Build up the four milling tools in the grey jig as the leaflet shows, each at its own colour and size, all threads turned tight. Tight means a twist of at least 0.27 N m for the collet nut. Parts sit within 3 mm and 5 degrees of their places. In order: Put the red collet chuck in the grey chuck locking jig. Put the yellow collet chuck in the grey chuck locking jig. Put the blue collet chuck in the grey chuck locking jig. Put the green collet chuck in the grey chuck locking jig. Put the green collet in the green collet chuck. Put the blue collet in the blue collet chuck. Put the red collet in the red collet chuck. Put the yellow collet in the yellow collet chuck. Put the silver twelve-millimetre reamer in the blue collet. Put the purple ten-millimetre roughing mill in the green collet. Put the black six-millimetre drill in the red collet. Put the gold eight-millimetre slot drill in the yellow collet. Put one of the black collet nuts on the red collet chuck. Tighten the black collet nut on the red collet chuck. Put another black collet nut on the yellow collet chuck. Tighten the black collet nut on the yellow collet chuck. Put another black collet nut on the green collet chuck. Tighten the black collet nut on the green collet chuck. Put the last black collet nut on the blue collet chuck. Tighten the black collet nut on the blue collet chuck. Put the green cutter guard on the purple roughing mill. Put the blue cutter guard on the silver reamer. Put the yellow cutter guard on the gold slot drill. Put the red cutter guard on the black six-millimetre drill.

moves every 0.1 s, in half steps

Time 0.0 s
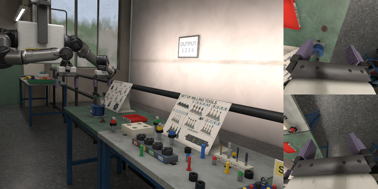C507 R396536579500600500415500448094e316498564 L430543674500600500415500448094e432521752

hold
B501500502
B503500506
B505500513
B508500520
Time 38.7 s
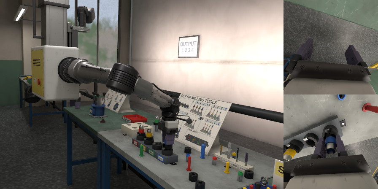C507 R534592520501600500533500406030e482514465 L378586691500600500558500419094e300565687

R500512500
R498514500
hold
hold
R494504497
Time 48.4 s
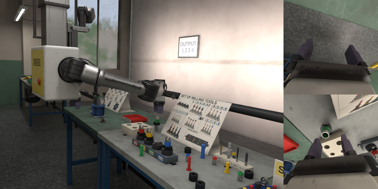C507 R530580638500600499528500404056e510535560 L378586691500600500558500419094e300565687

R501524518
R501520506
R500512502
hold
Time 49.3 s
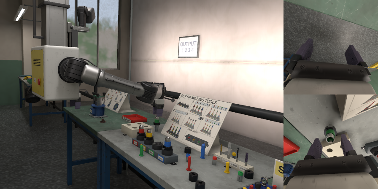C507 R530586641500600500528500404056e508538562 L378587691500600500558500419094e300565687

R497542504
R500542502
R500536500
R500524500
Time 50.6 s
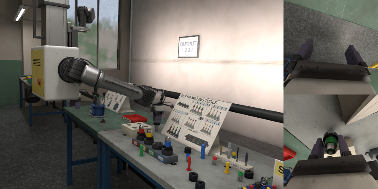C507 R529596642500600500528500404038e506543564 L378586691500600500558500419094e300565687

hold
hold
hold
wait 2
R500486500
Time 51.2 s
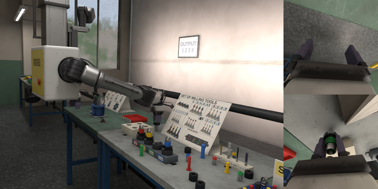C507 R529596641500600500528500404031e506543564 L378587691500600500558500419094e300565687

R500470498
R501442496502498500500
R502422490500496500500e517462483
R502420478500494500500e520462471
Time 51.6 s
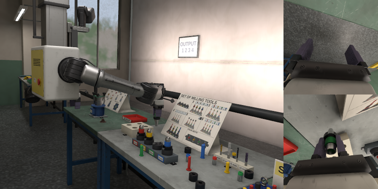C507 R529584640500600500530500405031e508538561 L378586691500600500558500419094e300565687

R500432467500494500500e519468465
R499446453500494502500
R499456443500494500500
R499468431500492500500
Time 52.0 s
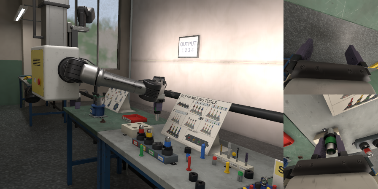C507 R529573629500600500534500406030e512533551 L378586691500600500558500419094e300565687

R497478418500490500500
R496488400500488500500
R495496385500488502500
R493500375500486502500
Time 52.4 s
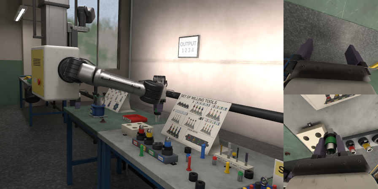C507 R527572607500600500543500410030e513533530 L378586691500600500558500419094e300565687

R494498371500484500500e485482375
R496498371500484500500e475476371
R496496371500484500500e466476378
R493496373500484502500e459474384
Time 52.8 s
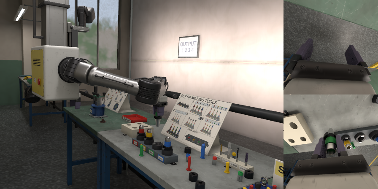C507 R526572580500600501553500415030e508529503 L378586691500600500558500419094e300565687

R494498371498486502500e450468385
R495500373498488500500e443462390
R494498379500488500500
R496500393500490500500
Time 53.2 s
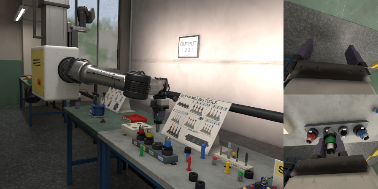C507 R524572553500600500561500421030e496521480 L378586691500600500558500419094e300565687

R497504408500492500500
R496510426500494500500
R497516442498496500500
R500518465
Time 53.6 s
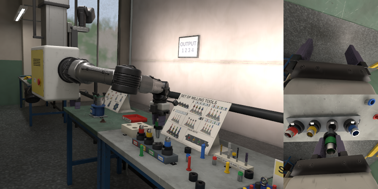C507 R523575538500600500564500423030e486515468 L378587690500600500558500419094e300565687

R501518486
R501512496
R500506498
hold
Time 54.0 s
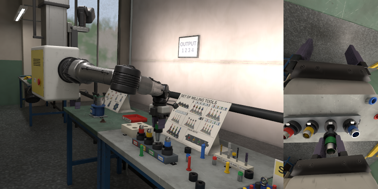C507 R523578537500600500564500423030e485515467 L378586691500600500558500419094e300565687

R502498500
hold
hold
R502504500502498500500
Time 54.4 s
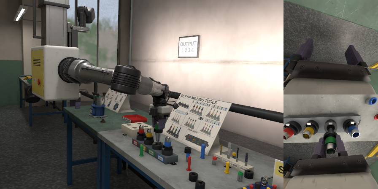C507 R524578538500600500564500423030e485515467 L378586691500600500558500419094e300565687

R502514500502496500500
R502524500
R502528500
R500530500
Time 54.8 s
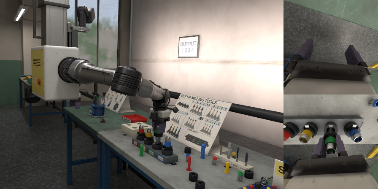C507 R524584538500600501565500424030e486516468 L378586691500600500558500419094e300565687

R500530500
R500530500
R500530500
R500524500
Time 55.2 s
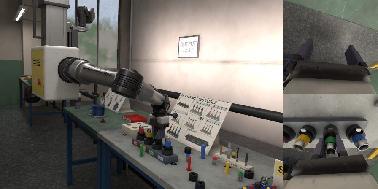C507 R524592538500600501565500424030e487518469 L378586691500600500558500419094e300565687

R502518500
R502512498
R500506498
R500504500
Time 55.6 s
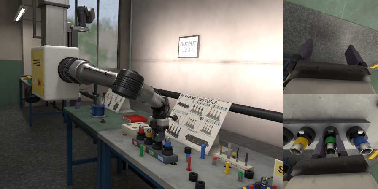C507 R524594538500600501566500424030e487519470 L378586691500600500558500419094e300565687

hold
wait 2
R500506500500500500516
hold
hold
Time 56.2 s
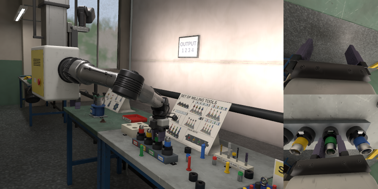C507 R524594538500600500565500424039e487520470 L378587691500600500558500419094e300565687

hold
hold
hold
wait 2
R500490500
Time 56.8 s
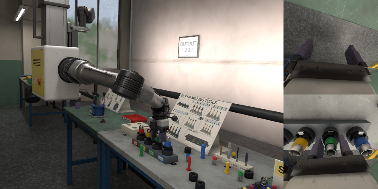C507 R524595538500600500566500424046e488520470 L378586691500600500558500419094e300565687

R500476498
R502458498
R500446500
R500446500
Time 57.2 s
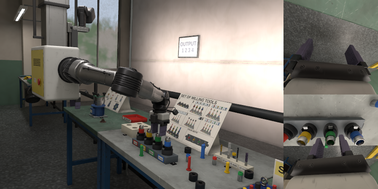C507 R524585538500600500566500424046e486517469 L378586691500600500558500419094e300565687

R500456500
R500470500
R500482500
hold
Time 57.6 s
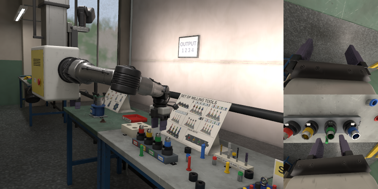C507 R524579538500600500566500424046e485515468 L378587691500600500558500419094e300565687

hold
R500500500
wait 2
B500495500
B499487501
B498477501
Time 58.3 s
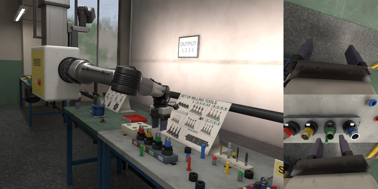C507 R525579537500600501566500425046e487515466 L379586690500600500558500419094e301565685

B498468502
B497459502
B495451503
B495445503
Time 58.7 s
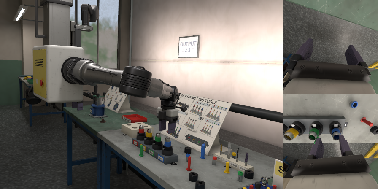C507 R534579523500600500566500425046e496515452 L387586675500600500559500419094e309565670

B495440503
B494436503
B494433504
B494431504
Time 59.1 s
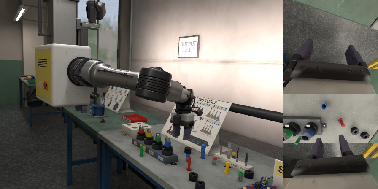C507 R548579501500600500567500426046e511515430 L400586651500600500560500420094e322565646

B493430504
B493431504
B493434504
B493438504
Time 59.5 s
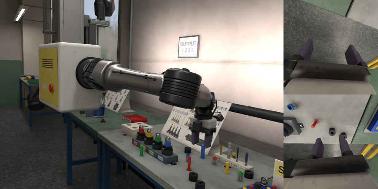C507 R565579476500600500568500426046e528515406 L414587625500600500561500421094e336565620

B494443503
B494449503
B494456502
B496464502
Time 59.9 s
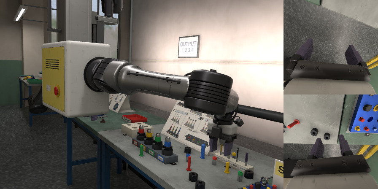C507 R576579458500600500568500427046e540515387 L425587605500600500561500421094e347565599

B497473502
B498482501
B499491500
hold
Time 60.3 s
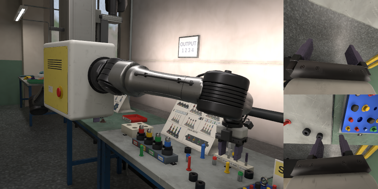C507 R581579451500600500569500427046e545515380 L429587598500600500562500421094e351565592

hold
hold
hold
hold
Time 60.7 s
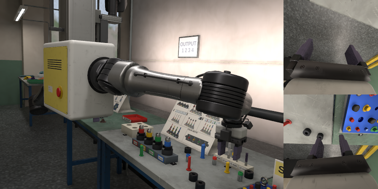C507 R581579452500600500569500427046e545515380 L428586599500600500562500421094e351565592

hold
hold
R508504510
R521508520500500500496
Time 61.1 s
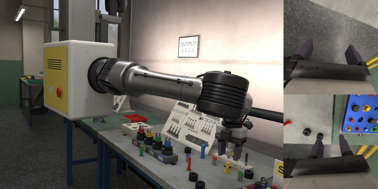C507 R581580452500600500569500427046e546516381 L428587598500600500562500421094e351565592

R538514538
R554520551
R562528560
R562536562
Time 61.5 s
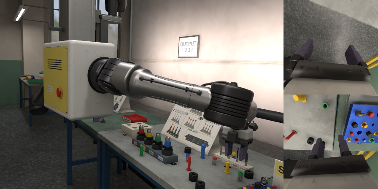C507 R592584462500600500569500427042e554524391 L429587598500600500562500421094e351565592

R555540555
R544542545
R531544530
R521544520
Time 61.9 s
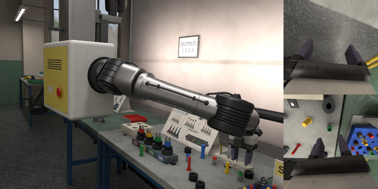C507 R602593472500600500569500427042e560531403 L429586599500600500562500421094e351565592

R510536510
R503528505
R502518500
R500510498
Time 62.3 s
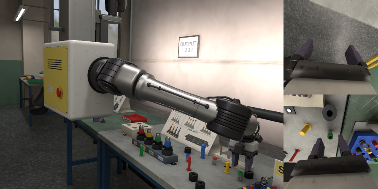C507 R603599473500600500569500427042e560534406 L428586598500600500562500421094e351565592

hold
hold
hold
R500508502
R500518502
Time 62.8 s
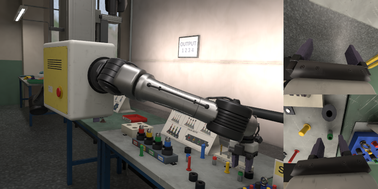C507 R603600473500600500569500427042e560535406 L429587598500600500562500421094e351565592

R498526502
R498526502
R500522500e503502507
R500514500
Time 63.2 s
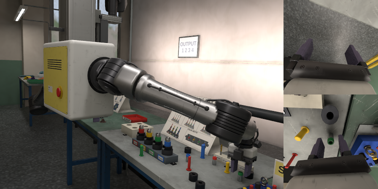C507 R603605474500600500569500427042e560537407 L428586598500600500562500421094e351565592

hold
R500502500
R500500500500500500467
R500500500
hold
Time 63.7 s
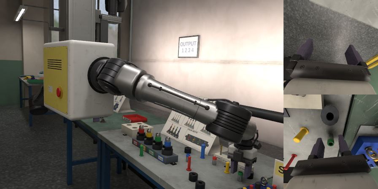C507 R603606474500600500569500427042e560536408 L428586598500600500562500421094e351565592

hold
hold
hold
hold
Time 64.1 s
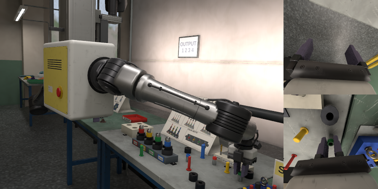C507 R603606474500600500569500427018e560536408 L428586598500600500562500421094e351565592

hold
hold
hold
R500486500
R500470500
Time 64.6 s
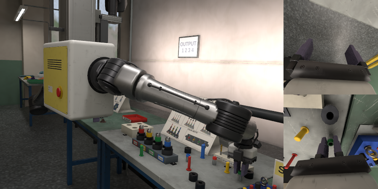C507 R603604474500600500569500427018e560536407 L428586599500600500562500421094e351565592

R500444502
R497422504
R491410506
R484410511
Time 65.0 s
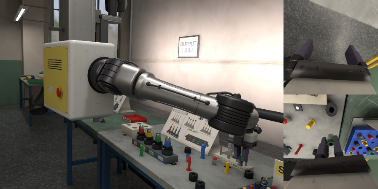C507 R601588475501600500569500427018e560531405 L429587598500600500562500421094e351565592

R476420520
R473430525
R466444528
R459456533
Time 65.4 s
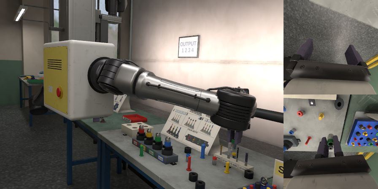C507 R595573480500600500569500427018e561527405 L429587598500600500562500421094e351565592

R452470540
R444480547e512498525
R433490555e513502529
R423496561e515512541
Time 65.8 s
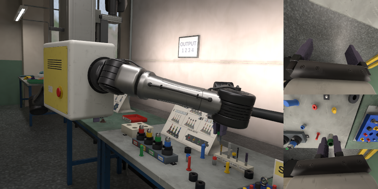C507 R582570491501600500569500427018e564527410 L429587598500600500562500421094e351565592

R414502569e517518552
R406502578
R401500581
R399498581
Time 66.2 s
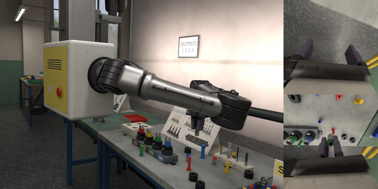C507 R561570507501600500569500427018e567532424 L429586598500600500562500421094e351565592

R402500579
R402500579
R404500578e503516604
R407500574e496510607
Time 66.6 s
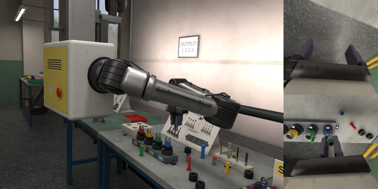C507 R541570524501600500569500427018e569537446 L428586599500600500562500421094e351565592

R418504566e496492597
R428508558e492492584
R443512546e487504569
R457518535
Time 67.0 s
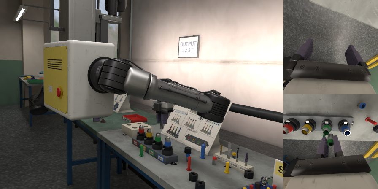C507 R526572536500600500569500427018e567537464 L429586599500600500562500421094e351565592

R476522520
R488520510
R498516502
R500510500
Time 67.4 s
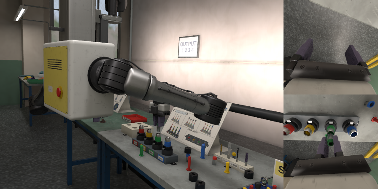C507 R524576538500600500569500427018e565540468 L428586598500600500562500421094e351565592

hold
hold
hold
R500508500
R500518498
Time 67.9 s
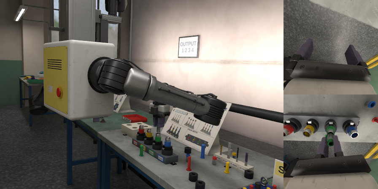C507 R524578538500600500569500427018e565540468 L429586598500600500562500421094e351565592

R500526498
R500530500
R500530500
R500524500
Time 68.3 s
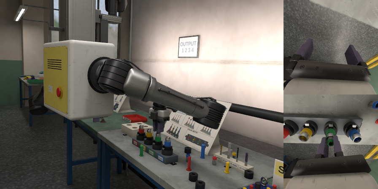C507 R524584537500600500569500427018e564543467 L428587598500600500562500421094e351565592

R500516500
R500510500
hold
R500504500
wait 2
R500504500500500500516
hold
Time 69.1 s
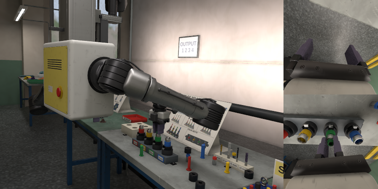C507 R524585537500600500569500427018e564544467 L429587598500600500562500421094e351565592

hold
hold
hold
hold
hold
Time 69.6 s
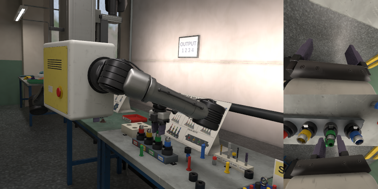C507 R524586537500600500569500427034e564545467 L429586598500600500562500421094e351565592

hold
R500486500
R500472498
R505464497
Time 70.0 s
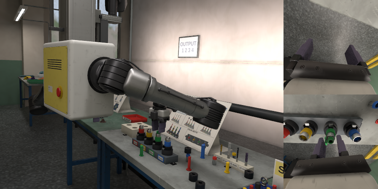C507 R524582537500600500569500427034e564543467 L428586599500600500562500421094e351565592

R514462492500500500508
R539468479
R562476465
R580486454
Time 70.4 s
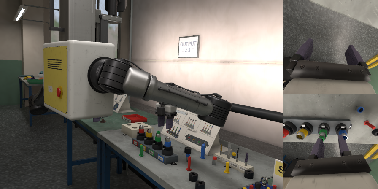C507 R533576532500600501569500427042e567539460 L428586599500600500562500421094e351565592

R587494449e515474419
R584506453
R575516457
R562530465
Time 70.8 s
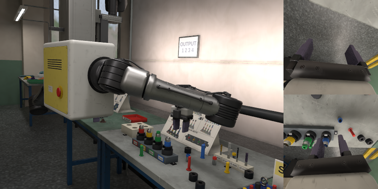C507 R551577522500600501569500427042e569535444 L429587598500600500562500421094e351565592

R548542470498500500500
R537556476
R530566483
R518564489
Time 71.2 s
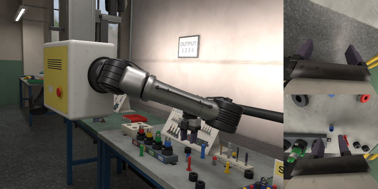C507 R558590517500600500569500427042e568539437 L429587598500600500562500421094e351565592

R509558494
R504544499
R502530500
R500516500
